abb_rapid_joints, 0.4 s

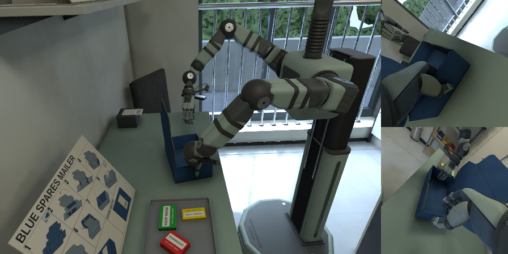R joints 127 20 10 94 -20 -31 -69, 515 -140 149, -9 2 -100, 31 95 -1, 35, tips 13 16 105, 17 63 106, 3 63 105, -10 63 102. L joints 104 12 8 73 -32 -36 -85, 525 121 34, -1 -1 -100, 8 100 -1, 3, tips 13 -32 104, 14 -48 105, 3 -46 105, -10 -44 102. Torso joints 732. Base. Camera 614 922 693, -7 -87 -48, -100 10 -2
T_ROB_R: MoveAbsJ [127.0,19.6,10.0,93.7,-20.2,-30.8,-69.1], vmax, fine, tool0;
T_ROB_R: g_MoveTo 34.5;
T_ROB_R: Set_thumb [13.0,15.6,104.6];
T_ROB_R: Set_index [17.2,62.7,105.7];
T_ROB_R: Set_middle [3.2,62.8,105.1];
T_ROB_R: Set_ring [-10.3,63.0,102.3];
T_ROB_L: MoveAbsJ [104.0,11.7,8.4,72.6,-31.8,-36.0,-84.9], vmax, fine, tool0;
T_ROB_L: g_MoveTo 3.0;
T_ROB_L: Set_thumb [13.0,-31.6,104.0];
T_ROB_L: Set_index [14.0,-48.1,104.9];
T_ROB_L: Set_middle [3.1,-46.2,105.0];
T_ROB_L: Set_ring [-9.9,-43.9,101.7];
Set_torso [732.3];
Set_base [0.0,0.0,0.0];

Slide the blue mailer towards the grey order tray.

T_ROB_R: MoveAbsJ [127.4,20.7,9.3,94.4,-20.7,-30.8,-69.9], vmax, fine, tool0;
T_ROB_R: g_MoveTo 34.4;
T_ROB_R: Set_thumb [13.1,15.4,104.4];
T_ROB_R: Set_index [17.1,62.6,105.7];
T_ROB_R: Set_middle [3.3,62.5,105.0];
T_ROB_R: Set_ring [-10.3,62.9,101.8];
T_ROB_L: MoveAbsJ [105.0,11.0,8.3,74.2,-31.2,-34.8,-84.7], vmax, fine, tool0;
T_ROB_L: g_MoveTo 0.0;
T_ROB_L: Set_thumb [13.8,-59.8,89.3];
T_ROB_L: Set_index [16.8,-30.3,97.1];
T_ROB_L: Set_middle [4.2,-37.5,101.3];
T_ROB_L: Set_ring [-9.7,-40.4,100.4];
Set_base [23.3,50.4,1.9];
